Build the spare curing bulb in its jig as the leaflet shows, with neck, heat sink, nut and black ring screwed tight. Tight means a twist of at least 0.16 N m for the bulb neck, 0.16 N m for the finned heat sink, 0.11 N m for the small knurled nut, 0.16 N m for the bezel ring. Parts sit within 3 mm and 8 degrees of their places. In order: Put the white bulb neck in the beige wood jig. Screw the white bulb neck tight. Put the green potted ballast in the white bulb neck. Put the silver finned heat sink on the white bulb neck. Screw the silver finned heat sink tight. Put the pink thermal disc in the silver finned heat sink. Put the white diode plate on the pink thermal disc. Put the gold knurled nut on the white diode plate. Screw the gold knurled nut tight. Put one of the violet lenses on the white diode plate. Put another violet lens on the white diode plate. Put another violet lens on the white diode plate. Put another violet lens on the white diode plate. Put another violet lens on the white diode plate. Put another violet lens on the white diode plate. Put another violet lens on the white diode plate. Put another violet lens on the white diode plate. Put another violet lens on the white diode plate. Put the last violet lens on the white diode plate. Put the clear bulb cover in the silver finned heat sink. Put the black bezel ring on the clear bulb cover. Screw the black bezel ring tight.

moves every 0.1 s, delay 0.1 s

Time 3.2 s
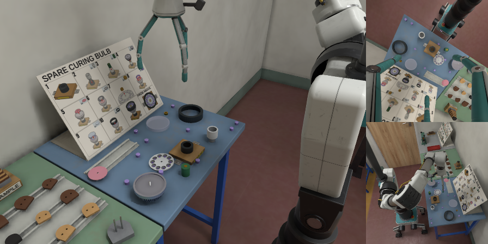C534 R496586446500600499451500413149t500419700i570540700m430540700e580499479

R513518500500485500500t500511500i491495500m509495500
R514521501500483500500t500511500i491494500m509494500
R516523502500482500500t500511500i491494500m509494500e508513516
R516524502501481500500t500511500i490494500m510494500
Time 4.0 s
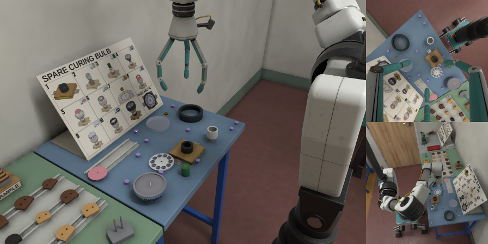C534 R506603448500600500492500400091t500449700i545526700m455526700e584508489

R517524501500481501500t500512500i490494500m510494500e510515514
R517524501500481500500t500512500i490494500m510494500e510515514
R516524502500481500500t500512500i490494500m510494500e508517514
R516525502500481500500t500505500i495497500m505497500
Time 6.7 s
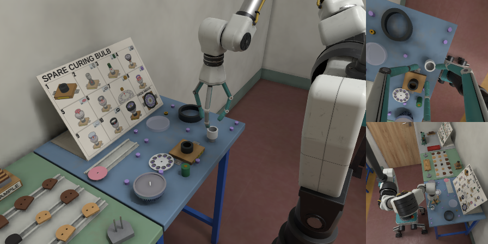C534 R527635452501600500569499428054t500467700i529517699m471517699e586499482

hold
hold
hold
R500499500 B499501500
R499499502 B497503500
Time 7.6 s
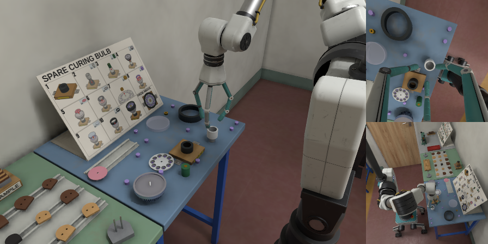C534 R527635451501600500569499428054t500467700i529517699m471517699e588501480

R495499513 B488508500
R495499515e508511513 B488509500
R493499516 B487509500
R493499516 B487509500
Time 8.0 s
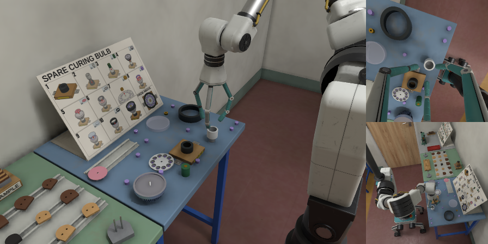C534 R527635451501600500569499428054t500467700i529517699m471517699e592504478

R493498516 B487509500
R494499516 B487510500
R493499515 B487509501
R495499514 B488508501
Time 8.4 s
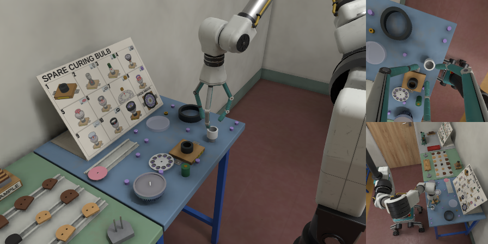C534 R527635451501600499569499428054t500467700i529517699m471517699e595506474

R495498513e505510509 B490507500
R496499511 B492506500
R496499508 B493505500
R497499506 B494504500
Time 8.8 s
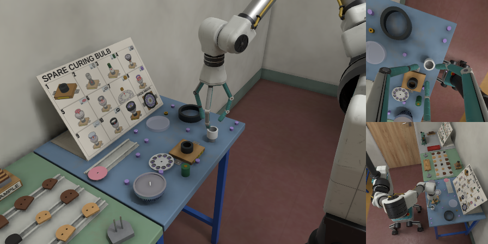C534 R527635451501600500570499428054t500467700i529517699m471517699e598509472

R499499503
R499499501
hold
hold
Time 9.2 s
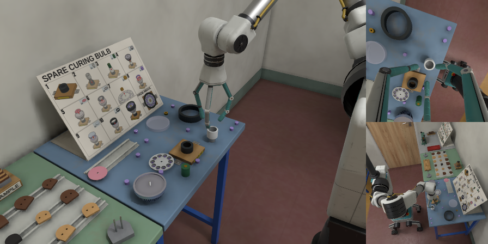C534 R527635451501600500569499428054t500467700i529517699m471517699e598509471

hold
hold
hold
Re505511509
Re511526520
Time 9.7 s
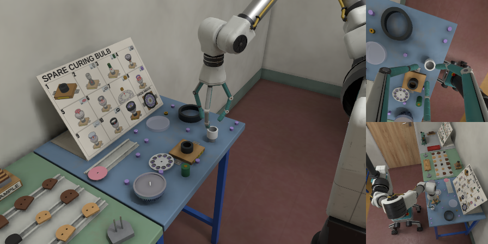C534 R527635451501600500569499428054t500467700i529517699m471517699e599510472

Re516538528
Re516544529
Re515546527
Re512548524
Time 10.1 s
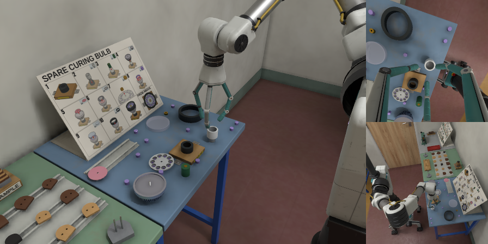C534 R527635451501600500570499428054t500467700i529517699m471517699e604523481

Re512549522
Re510546518
Re509543515
Re509542513
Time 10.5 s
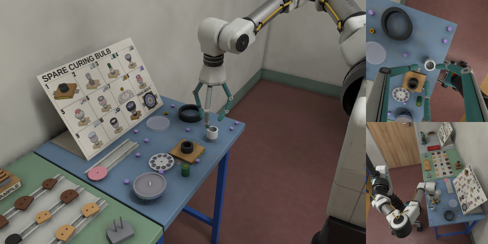C534 R527635451501600500569499428054t500467700i529517699m471517699e607538487

Re506541511
Re506542509
Re504541507
Re503538505
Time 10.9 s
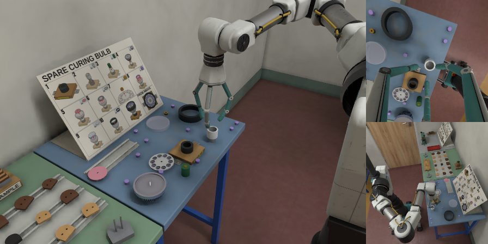C534 R527635451501600500569499428054t500467700i529517699m471517699e608552491

Re503527503
hold
hold
hold
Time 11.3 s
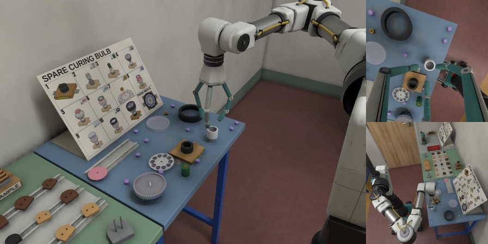C534 R527635451501600500569499428054t500467700i529517699m471517699e608559491

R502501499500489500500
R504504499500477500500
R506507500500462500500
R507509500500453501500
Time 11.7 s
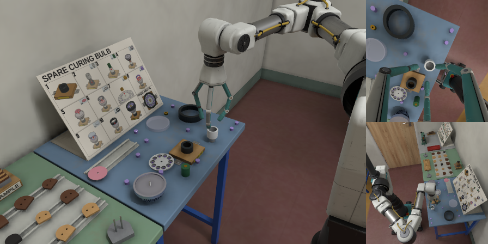C534 R527636451501600500580499440054t500467700i529517699m471517699e609560491

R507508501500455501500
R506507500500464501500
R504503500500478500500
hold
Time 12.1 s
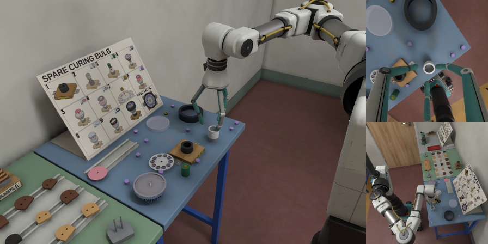C534 R530639452500600500599500486054t500467700i529517699m471517699e612563492

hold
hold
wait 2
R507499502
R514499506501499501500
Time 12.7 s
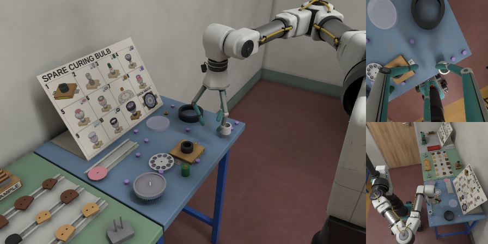C534 R530640452500600500600500491054t500467700i529517699m471517699e612563492

R524499511
R529499514500498500500
R527499513
R522499510
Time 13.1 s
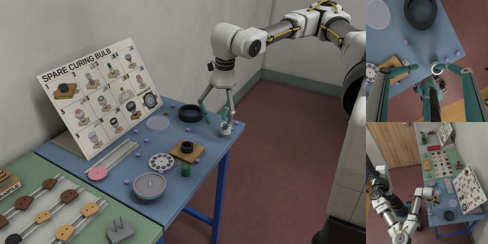C534 R538640456500600500600500493054t500467700i529517699m471517699e624564491

R513499505500499500500
hold
hold
hold
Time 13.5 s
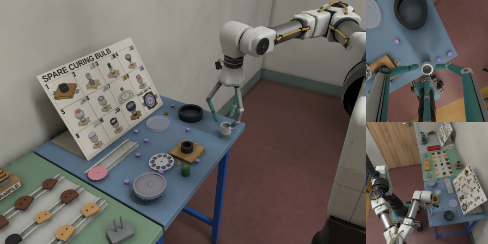C534 R542640458500600500600500494054t500467700i529517699m471517699e628564491

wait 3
R500498500
hold
hold
R501499498
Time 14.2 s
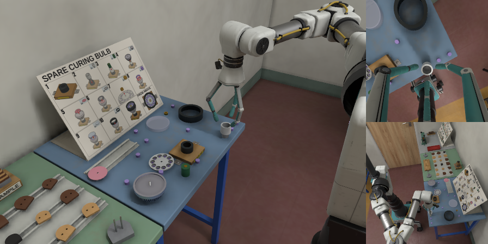C534 R542639459500600500600500494054t500467700i529517699m471517699e628564491

hold
hold
R500507498e502500500
R500515498
R500521498
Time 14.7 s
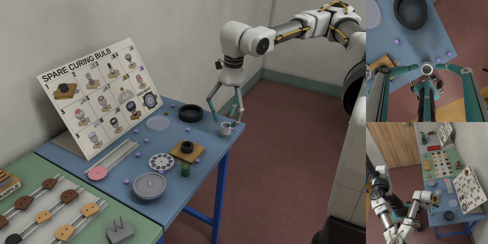C534 R542642458500600500600500494054t500467700i529517699m471517699e628564491

R500520499t500503500i498499500m502499500
R501515499t500505500i496498500m504498500
R500508499t500505500
Rt500505500i496498500m504498500
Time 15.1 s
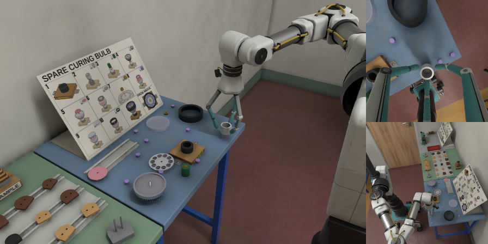C534 R542648458500600500600500494048t500470700i526515699m474515699e627566491

Rt500505500i496498500m504497500
Rt500505500i496498500m504497500
Rt500505500i496497500m504498500
Rt500505500i496497500m504498500
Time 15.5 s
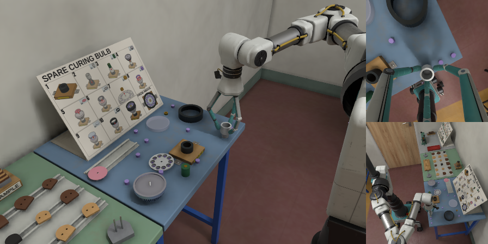C534 R542648458500600500600500494036t500477700i521513699m479512699e627566491

R500498498t500500499i496497500m501500500
R499493497t500504499i495497499m505497499
R495487495501498500500i495497498m505496498
R484482488501493500500t500505499i496498498
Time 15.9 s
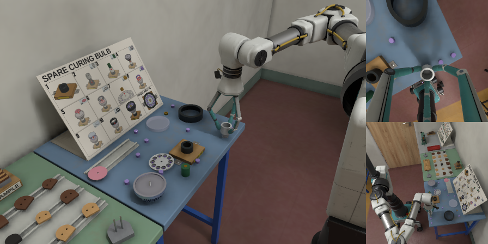C534 R542647458500600500600500494034t500478699i520512700m479512700e627566491

R473480481500488500500i495498498
R462480474500483500500
R456479469500480500500e447488499
R452480466500478500500i496497499e440487495
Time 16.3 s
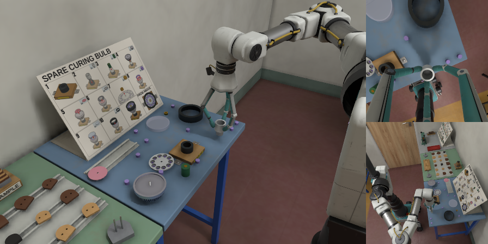C534 R532641452500600500600500509034t500478699i520512699m479512699e612563492

R451480466500478500500e441487492
R453483467500479500500e444490489
R457486470500481501500e450493487
R467492476500485501500e463496489
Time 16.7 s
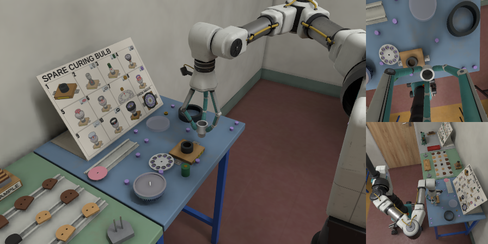C534 R513634440500600500593500537034t500478699i520512699m479512699e591558488

R477498483500489501500
R488501491
R495501495499497501500
hold
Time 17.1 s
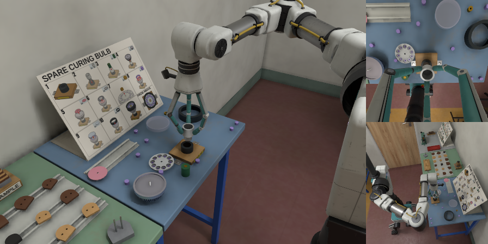C534 R507634436500600500589500546034t500478699i520512699m479512699e584558486

hold
hold
R501503499501496500500
R500507499501493499500
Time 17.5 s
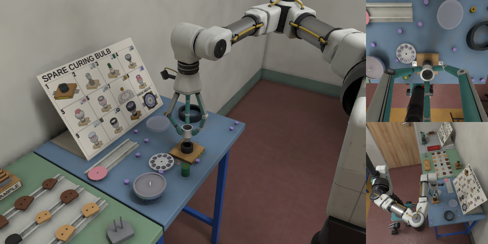C534 R507634436499600499589501546034t500478699i520512699m479512699e584558486

R501511498501491499500
R500512498501494499500
R500509499501503500500
R499506499501514500500
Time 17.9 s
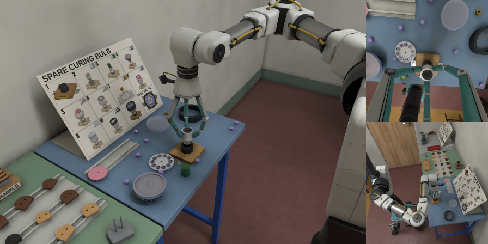C534 R507638436500600500584499554034t500478699i520512699m479512699e583561486

R499504499500524500500
R500504498500531500500
R501504498500537500500e502501501
R501504498500542500500e502501501
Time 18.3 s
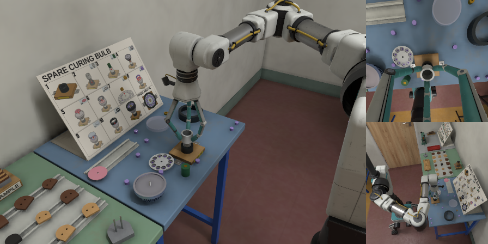C534 R507640436501600500596499527034t500478699i520512699m479512699e582562486

R501504499500549500500e504501502
R501503500500554500500e503503501
R501502500500561500500
R501500499500565500500
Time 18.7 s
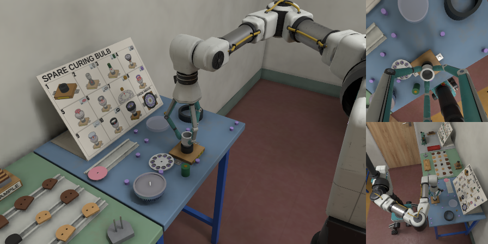C534 R507642436501600500592499460034t500478699i521511699m480512699e583562486

R501500499501570500500e504501502
R501500499501572500500t500504499i494499498m504497499
R501500498501573500500
R501500498500574500500e501500500
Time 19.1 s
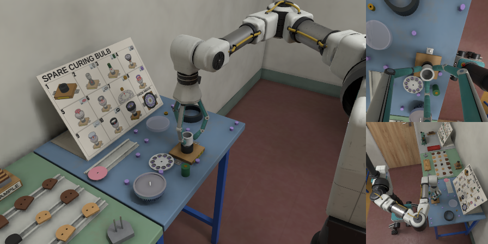C534 R507642436500600500531500405033t500478699i521511699m480512699e583562486

R501500498500574500500
R501499498500574500500
R501500498500574500500e502501501
R500500498500574500500
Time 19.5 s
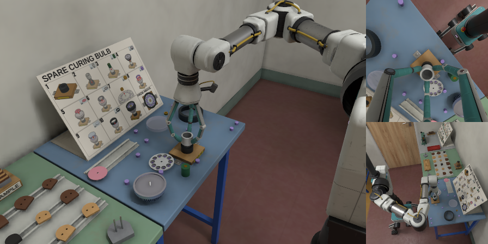C534 R507642436500600500455500411033t500478699i520511699m480512699e583562487

R500499498500574500500
R500499498500574500500e501501500
R500500498500574500500
R500500498500574500500
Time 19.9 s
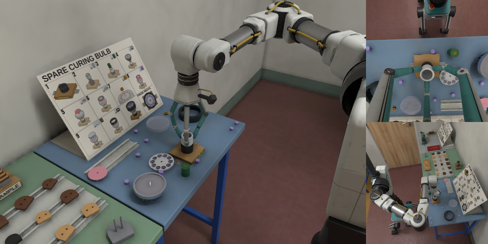C534 R507642436500600500402500478033t500478699i520511699m480512699e583562486

R500500498500574500500e504501502
R500499499500574500500
R500499499500574500500
R500500499500574500500e503500501
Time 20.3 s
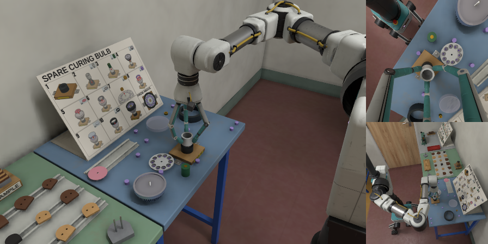C534 R507643436500600500421500562034t500478699i520512699m480512699e583563486

R500500499500574500500
R500499499500573500500t500503499i496499499m503497499
R500500499501570500500t500501500i499500500m501499500
R501500499501563500500t500499500i500501500m499500500e502500501
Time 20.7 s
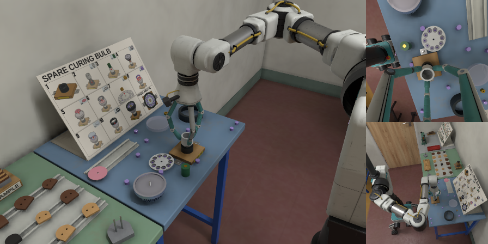C534 R507643436500600499498501600034t500478699i521512699m480512699e583563486

R501499499501543500500t500499500i501501500m499501500
Rt500498500i501501500m498501500
Rt500498500i502501500m497502500
Rt500496500i503502500m497502500
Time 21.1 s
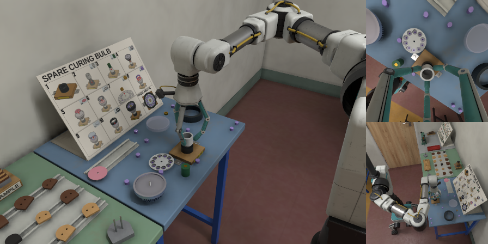C534 R507643436500600500544500590038t500475699i523513699m478513699e583562486

R500499498t500497500i502501500
R500499498500498501500t500497500
R500499498500488500500m499500500
R500499499500475500500i500501500
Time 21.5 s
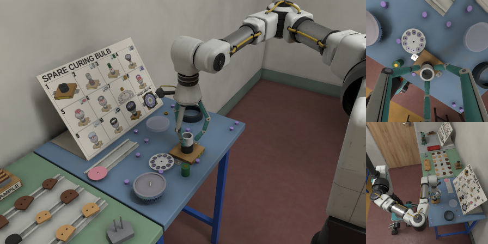C534 R507643436500600500543500590044t500471699i525514699m476515699e583562487

R500499499500457500500
R500499499500443500500e504500502
R501499499500434500500i501500500
R501499499500430500500
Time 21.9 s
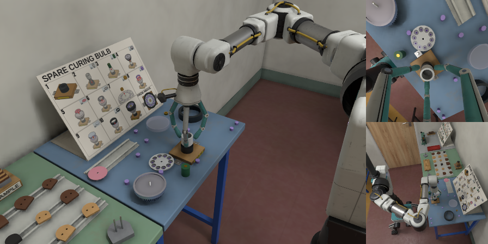C534 R507643436500600500492500600045t500471699i525515699m475514699e583562487

R500499498500429500500e502500501
R500499499500429500500
R500499499500430500500
R500499498500430500500e501500500
